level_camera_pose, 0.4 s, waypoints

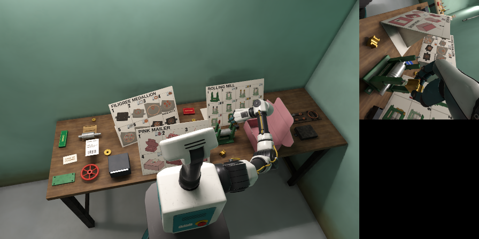R 383 1131 925, -13 86 49, -97 -1 -25, 17, tips 16 29 124, 23 62 125, 6 61 126, -10 43 56, -22 42 50. Base. Camera 1319, 3 77 63, 100 -3 0
R596783481487586549403499475017t500500500i500500500m500500500r500500500l500500500 B500500500

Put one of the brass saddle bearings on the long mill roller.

R596789481486586549404500474002t499514496i499494498m500491497
